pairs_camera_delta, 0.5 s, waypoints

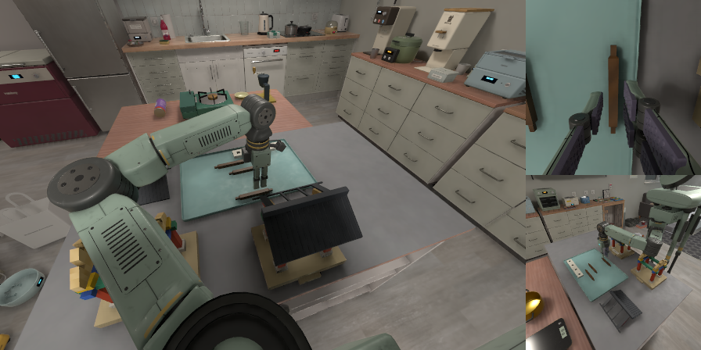R -15 18 639, -1 72 70, 31 66 -68, 22. Base. Camera 1338, 0 -72 -70

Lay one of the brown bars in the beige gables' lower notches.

position x=-1 y=+31 z=+32 rotation rx=+0.0 ry=+0.4 rz=-0.4 | base forward=+0 left=+0 turn_left=+0.0
